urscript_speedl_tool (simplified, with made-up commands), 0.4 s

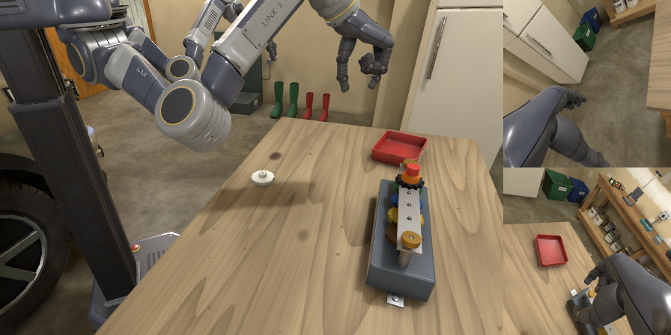R 204 183 584, 1 100 0, 99 -1 14, 25, tips 15 19 125, 15 73 126, 6 44 75, -10 40 66, -21 39 60. L 13 243 1108, 0 100 0, -95 0 -32, 96, tips 15 12 123, 21 -106 124, 4 -106 125, -13 -107 122, -28 -104 102. Base. Camera 429, -3 53 85, 100 5 0

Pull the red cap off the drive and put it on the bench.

right: speedl(in_tool([-0.214, 0.065, -0.022, 0.00, -0.02, 0.24]), a=5)
right: rq_move(255)
right: set_thumb([0.005, 0.071, -0.020])
right: set_index([0.009, -0.070, -0.021])
right: set_middle([0.000, 0.000, -0.009])
right: set_ring([0.000, 0.002, -0.006])
right: set_little([-0.002, -0.001, -0.007])
left: speedl(in_tool([0.000, 0.000, 0.000, 0.00, 0.00, 0.00]), a=5)
left: rq_move(0)
left: set_thumb([0.000, 0.000, 0.000])
left: set_index([0.000, 0.000, 0.000])
left: set_middle([0.000, 0.000, 0.000])
left: set_ring([0.000, 0.000, 0.000])
left: set_little([0.000, 0.000, 0.000])
set_base([0.000, 0.000, 0.000])
